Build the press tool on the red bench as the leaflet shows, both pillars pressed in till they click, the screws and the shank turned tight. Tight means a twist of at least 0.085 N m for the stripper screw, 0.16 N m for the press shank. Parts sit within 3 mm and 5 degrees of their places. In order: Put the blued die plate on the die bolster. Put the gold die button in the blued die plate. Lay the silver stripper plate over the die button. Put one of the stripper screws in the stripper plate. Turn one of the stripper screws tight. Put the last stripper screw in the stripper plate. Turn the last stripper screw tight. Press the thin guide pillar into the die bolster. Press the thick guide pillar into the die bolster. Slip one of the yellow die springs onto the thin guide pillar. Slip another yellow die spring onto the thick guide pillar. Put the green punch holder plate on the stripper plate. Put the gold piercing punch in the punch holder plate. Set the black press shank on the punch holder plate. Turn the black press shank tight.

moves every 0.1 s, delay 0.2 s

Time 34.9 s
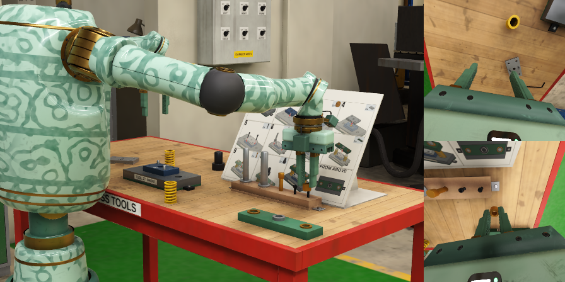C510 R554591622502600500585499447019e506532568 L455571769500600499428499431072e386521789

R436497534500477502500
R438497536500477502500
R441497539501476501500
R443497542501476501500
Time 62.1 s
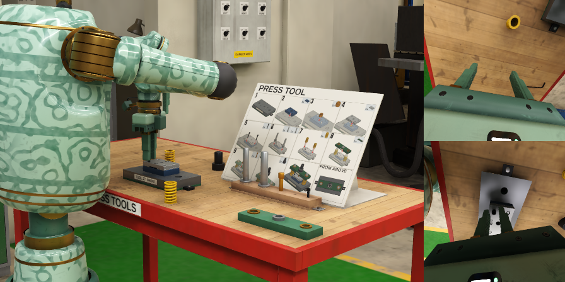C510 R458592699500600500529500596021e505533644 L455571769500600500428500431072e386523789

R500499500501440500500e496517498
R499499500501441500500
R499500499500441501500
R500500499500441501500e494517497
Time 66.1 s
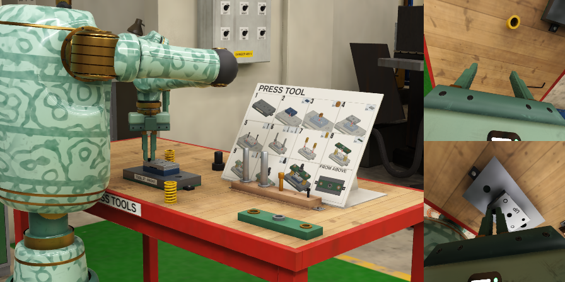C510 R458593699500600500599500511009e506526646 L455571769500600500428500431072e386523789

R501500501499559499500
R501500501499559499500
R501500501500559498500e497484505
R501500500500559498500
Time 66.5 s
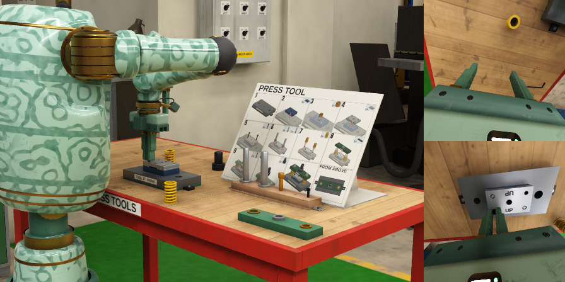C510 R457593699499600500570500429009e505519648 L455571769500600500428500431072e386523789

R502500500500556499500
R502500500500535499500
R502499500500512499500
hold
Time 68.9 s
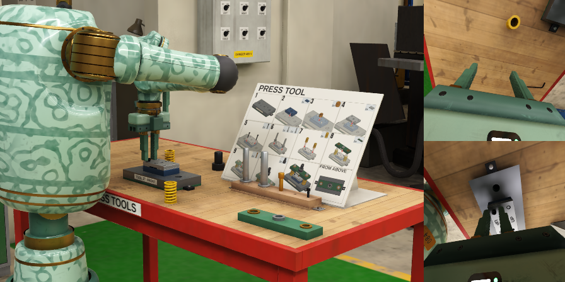C510 R458593699500600500568500573020e506529645 L455571769500600500428500431072e386523789

R499499500501440501500e497517497
R499499499501441501500
R500500499501441501500
R500500500501441501500e495517497
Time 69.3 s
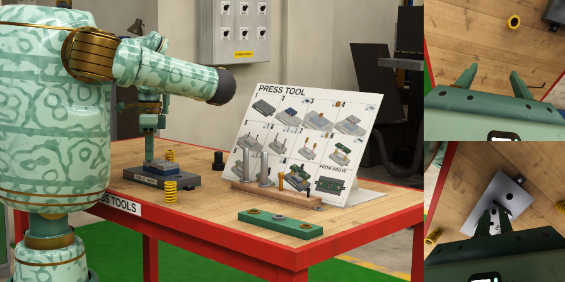C510 R458593699499600500485500599020e504537644 L455571769500600500428500431072e386523789

R500500500501441500500
R499500500501441500500
R499500500501440501500e493518497
R500500500501440501500
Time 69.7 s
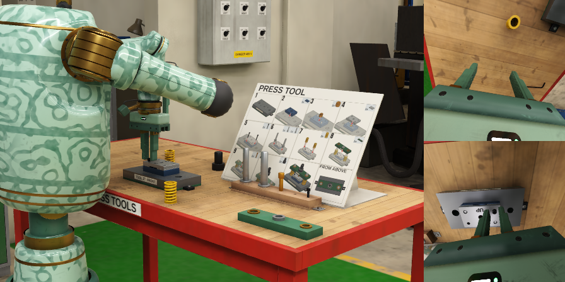C510 R458593699500600500414500550020e503544642 L455571769500600500428500431072e386523789

R500500499501441501500e492518497
R500499500501441500500
R499499500501441500500e490517498
R499500500501445500500
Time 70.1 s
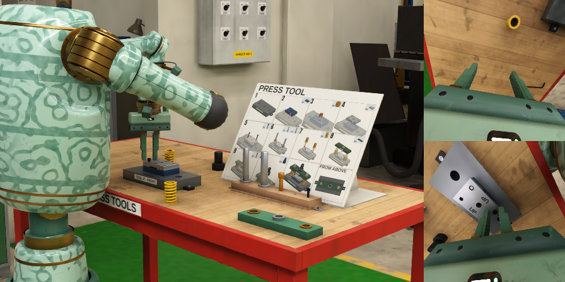C510 R458593699500600500407500464020e500551641 L455571769500600500428500431072e386523789

R500500499500465500500
R500500499500488500500
R500500500
R500500500
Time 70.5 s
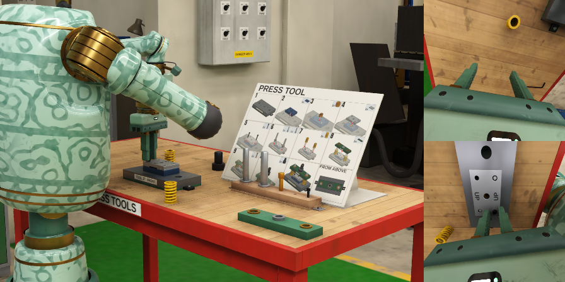C510 R458593699500600500447500415020e496557640 L455571769500600500428500431072e386523789

R500500500500500500480
hold
hold
hold
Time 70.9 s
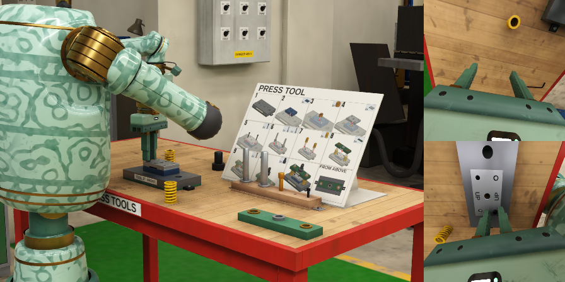C510 R458593699500600500447500415009e496557640 L455571769500600500428500431072e386523789

R501499500500504500500
R501499500500525499500
R501500500500548499500e508487502
R501500500499558499500
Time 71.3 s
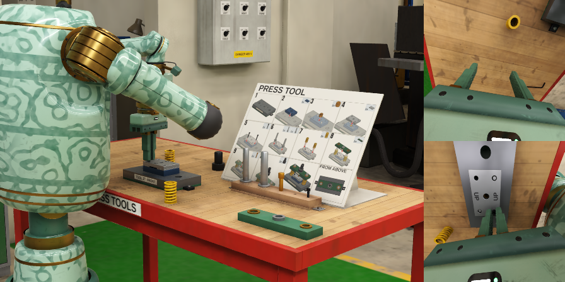C510 R458593699500600500441500419009e496557640 L455571769500600500428500431072e386523789

R501500500499560499500e508483503
R500500500499560499500
R500500500499560499500e507484503
R500500500499560499500
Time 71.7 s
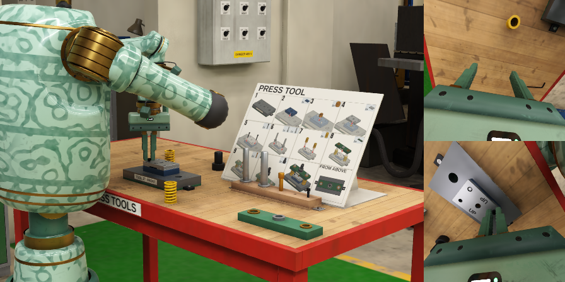C510 R458593699500600500400500490009e500551641 L455571769500600500428500431072e386523789

R500500500499560499500e506484503
R500500500499560498500
R500500500499560498500e504484503
R500500500499559499500
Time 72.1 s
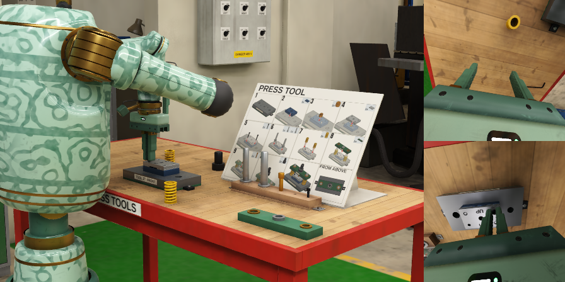C510 R458593699499600500431500572009e503543642 L455571769500600500428500431072e386523789

R500500500500559499500
R499499500500559499500e503485503
R499499500499559499500
R499499500499560499500
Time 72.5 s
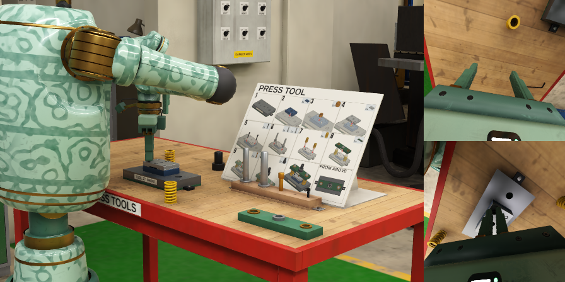C510 R458593699500600500512500599009e505536643 L455571769500600500428500431072e386523789

R499499501499559499500e501485505
R500499501500559500500
R500499501500560500500
R500499501500560499500e500484504
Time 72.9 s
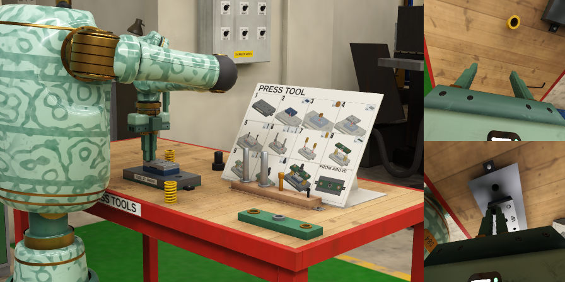C510 R458593699500600500585500552009e505529645 L455571769500600500428500431072e386523789

R500499501499559499500
R500499501500559499500
R500499501500559499500e498484504
R500499501500559499500
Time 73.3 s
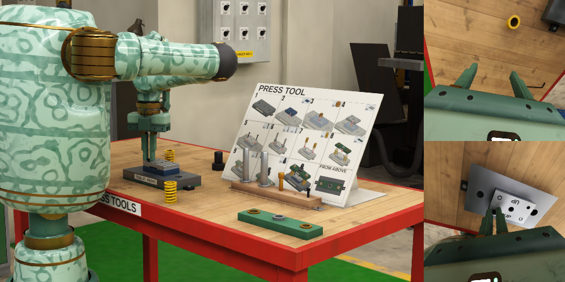C510 R457593699500600500594500466009e505522647 L455571769500600500428500431072e386523789

R500499501499559499500
R500499501499559499500e496484506
R500499501500556498500
R500499501500535499500
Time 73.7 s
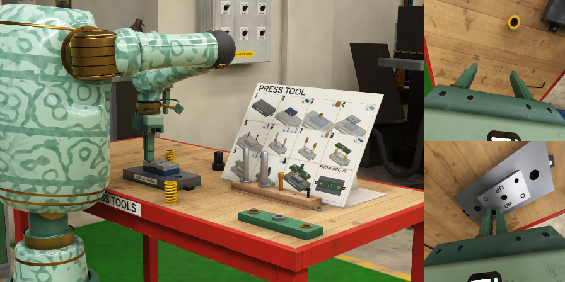C510 R457593699500600500533500406009e504515649 L455571769500600500428500431072e386523789

R500499501500512500500
hold
hold
R500499501501500499512
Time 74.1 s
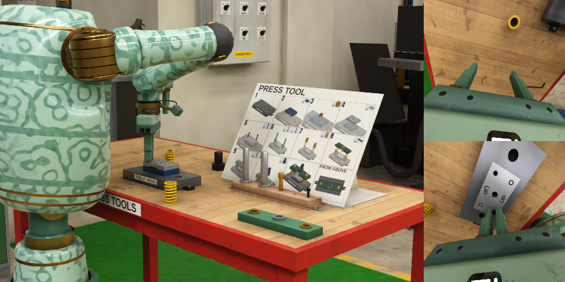C510 R457593699500600500491500400009e503510650 L455571769500600500428500431072e386523789

hold
R500499500500499500500
hold
R500500499500486500500
R499500500500463501500
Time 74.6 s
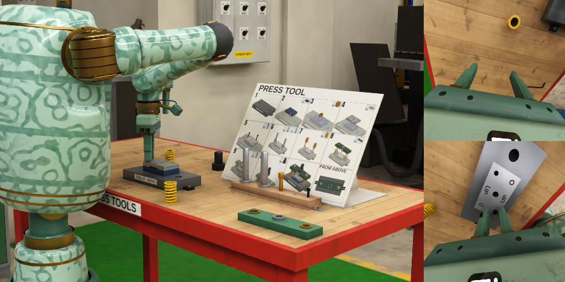C510 R457593699500600500491500400021e503510650 L455571769500600500428500431072e386523789

R499500500500446501500e505519494
R500500500501441501500
R500500499501441501500
R500500499501441501500
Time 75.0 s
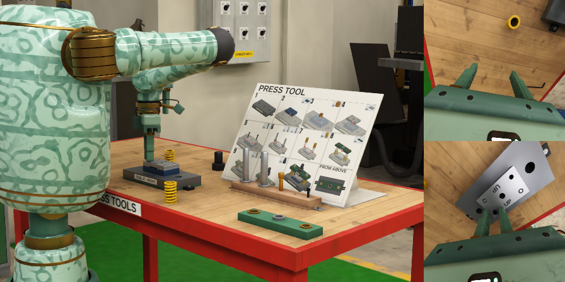C510 R457593699500600500538500407021e504515649 L455571769500600500428500431072e386523789

R500499500501440500500e502517495
R500500500500440500500
R499500499500441501500
R499500499501441501500
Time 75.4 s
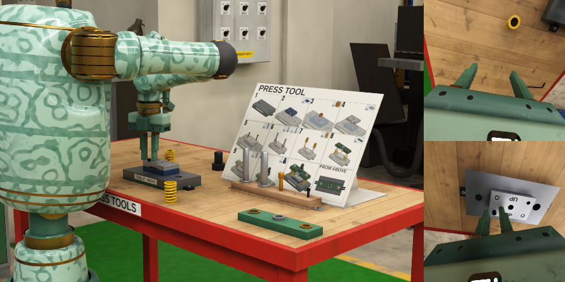C510 R458593699500600501596500472021e506522647 L455571769500600500428500431072e386523789

R500500500501441501500e499518496
R500500500501441500500
R500500500501440500500
R499500499500441500500e498516497
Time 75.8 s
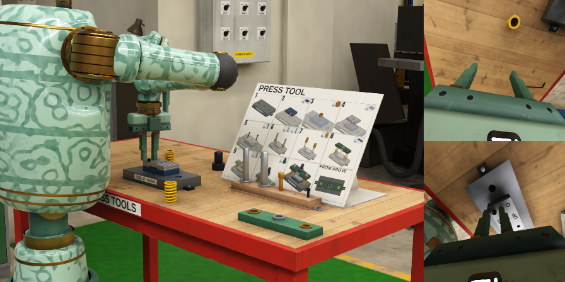C510 R458593699499600500582501557021e506529645 L455571769500600500428500431072e386523789

R500500499500441501500
R500499500501440501500
R500499500501441501500e496516497
R499500500501441500500
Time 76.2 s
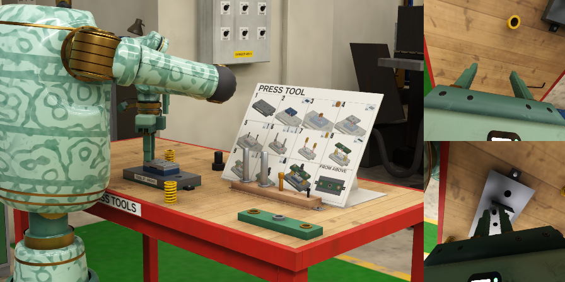C510 R458593699499600499507501600021e505536644 L455571769500600500428500431072e386523789

R499500500501441500500
R499500500501440501500e495517497
R500500499501441501500
R500500499501441501500e494517497
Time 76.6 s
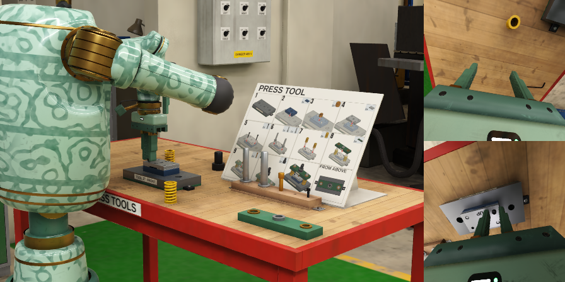C510 R458593699500600500427500568021e503542643 L455571769500600500428500431072e386523789

R500500500501441500500
R500500500501441500500e491517498
R500499500501441501500
R499500500500441501500e490517498
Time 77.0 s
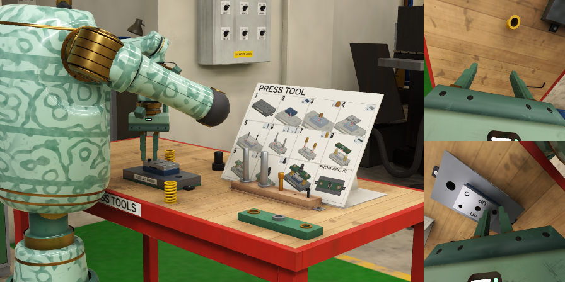C510 R458593699500600500401500486021e500550641 L455571769500600500428500431072e386523789

R499500500500454500500
R500500500500478500500
R500500499500494500500
R500500499
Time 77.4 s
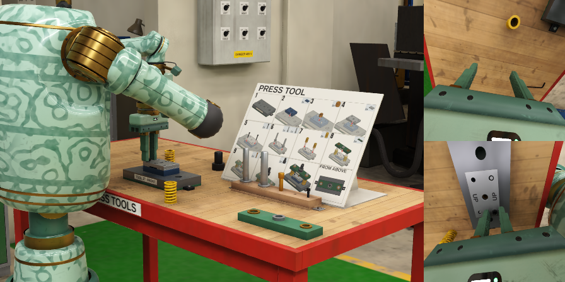C510 R458593699500600500443500418021e496557640 L455571769500600500428500431072e386523789

hold
R500499500500501500480
hold
hold
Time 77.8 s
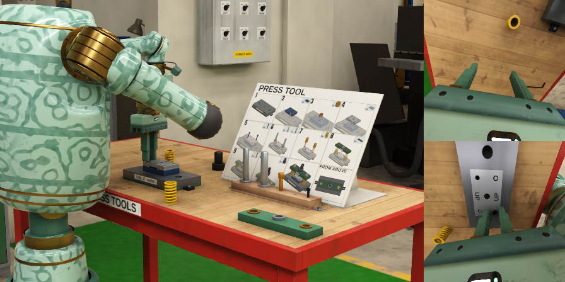C510 R458593699500600500447500415021e496557640 L455571769500600500428500431072e386523789

hold
R501500500500513499500
R501500500500537499500e506491501
R501500500500554499500
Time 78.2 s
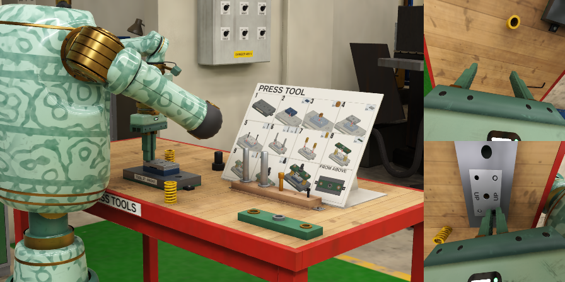C510 R458593699500600499447499415009e496557640 L455571769500600500428500431072e386523789

R500500500500559499500e509484502
R500500500499560499500
R500500500499560499500e507483503
R500500500499560499500
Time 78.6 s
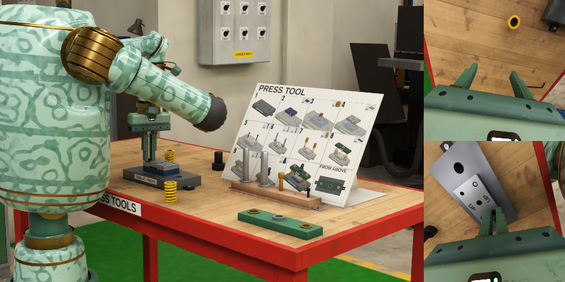C510 R458593699500600500405500468009e499552641 L455571769500600500428500431072e386523789

R500500500499560499500e506484503
R500500500499559499500
R500500500499559499500e504485504
R500500500499559499500
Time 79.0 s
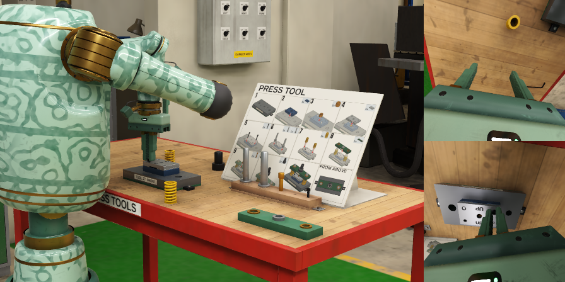C510 R458593699499600500417499555009e502544642 L455571769500600500428500431072e386523789

R500500500499559499500
R500500500499559499500e503485503
R500500500499560499500
R500500500499559499500
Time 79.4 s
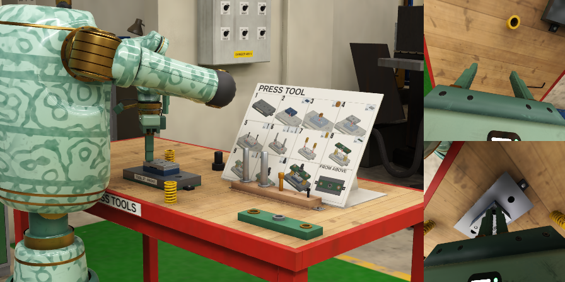C510 R458593699499600500490500600009e505537643 L455571769500600500428500431072e386523789

R500500500499559499500e501485504
R500500500499559499500
R500500500499559499500
R500500500499559499500e500486504
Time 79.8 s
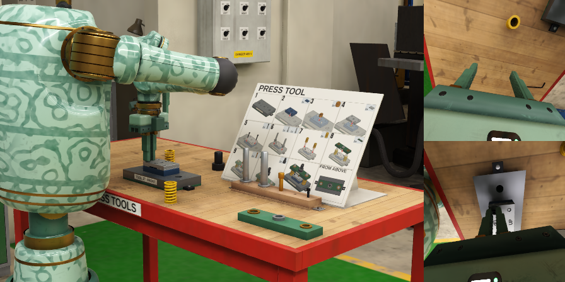C510 R458593699500600500571500570009e505530645 L455571769500600500428500431072e386523789

R500500500499560499500
R500500501500560499500
R500500501500559499500e499485504
R500500501500559499500
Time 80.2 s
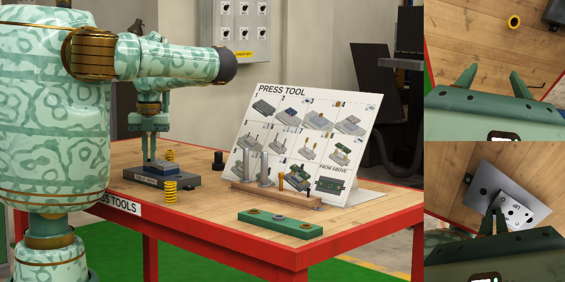C510 R458593699500600500599500488009e505523646 L455571769500600500428500431072e386523789

R500500501499560499500
R500500501499559499500e497484505
R500499500500559498500
R500499500500546499500
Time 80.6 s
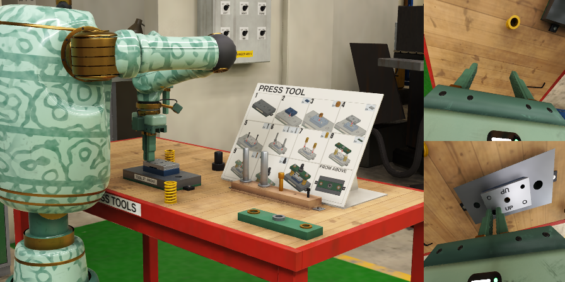C510 R457593699500600500552500415009e504516649 L455571769500600500428500431072e386523789

R500499500500522500500
hold
hold
R500499500500500499511
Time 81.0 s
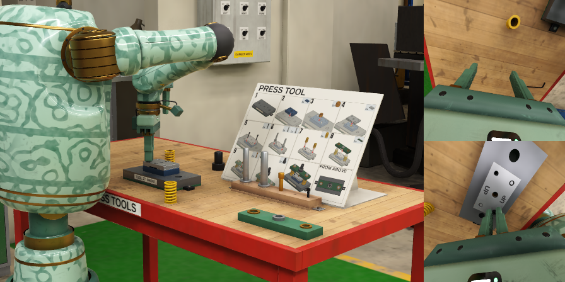C510 R457593699500600500492500400009e503511650 L455571769500600500428500431072e386524789

hold
hold
hold
R500500500500496500500
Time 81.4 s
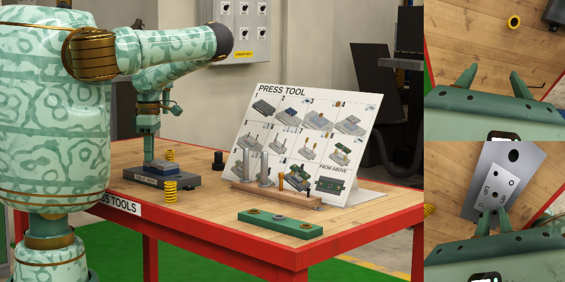C510 R457593699501600500491500400020e503510650 L455571769500600500428500431072e386523789

R500500500500475501500e503511496
R499500500500453501500
R500500499501443501500
R500500499501440501500
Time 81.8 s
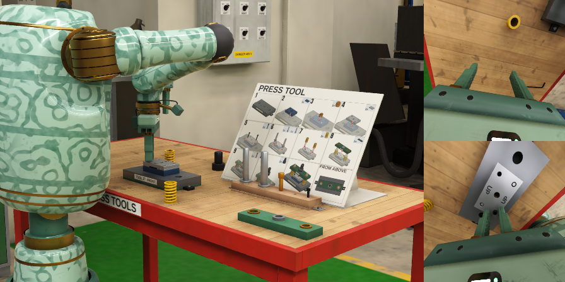C510 R458593699500600500507500400020e504512650 L455571769500600500428500431072e386523789

R499500500501440501500e503519495
R499500500500441501500
R500500500500441500500
R500500500501441500500
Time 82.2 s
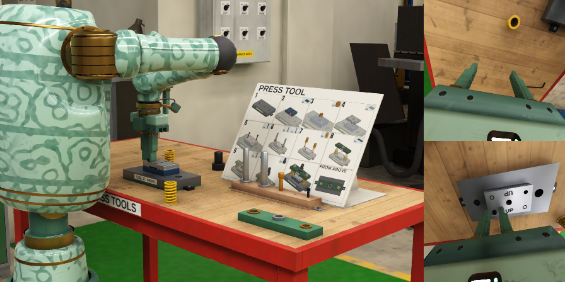C510 R458593699500600500581501442020e505520647 L455571769500600500428500431072e386523789

R500500499501441501500e501519494
R500499499500440501500
R500500500500440501500
R499500500501441501500
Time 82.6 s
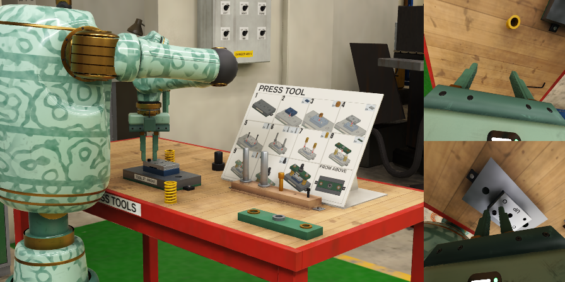C510 R458593699500600500597500526020e506527646 L455571769500600500428500431072e386523789

R499500499501441501500e498517496
R500500499501441500500
R500500500501441500500
R499500500501441501500e496517497
